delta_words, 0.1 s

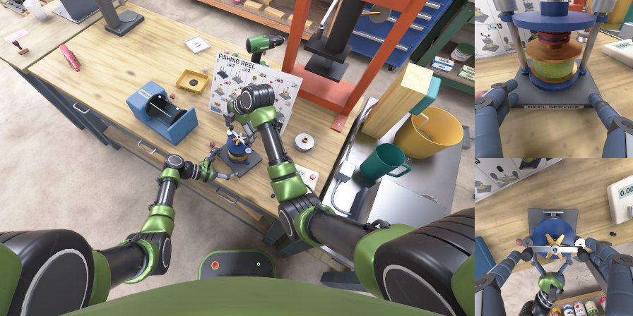R 8 712 482, 2 100 -4, 74 -4 -67, 103, tips 0 -61 145, 12 55 147, -12 64 146. L -44 868 432, 68 45 58, 62 7 -78, 109, tips 0 64 145, 12 -63 147, -12 -63 146. Base. Camera 1802, 0 89 46, 100 0 0

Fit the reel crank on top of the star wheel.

R right 8 up 29 near 11 tipaway 0 open 10t500494500i500508500m500504500 L left 1 down 12 near 3 tipnear 1 tipleft 1 close 1t500500500i500501500m500500500 B500500500
